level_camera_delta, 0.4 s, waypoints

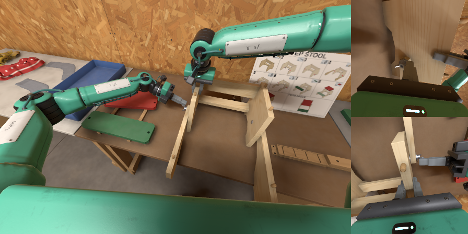R 96 372 456, 5 98 17, -96 0 29, 19. L 40 438 447, 89 38 -26, 31 -91 -28, 0. Base. Camera 537, 0 77 63, 100 0 0

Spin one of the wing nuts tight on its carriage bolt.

R500504500501499500481 L491515472500500500500 B500500500
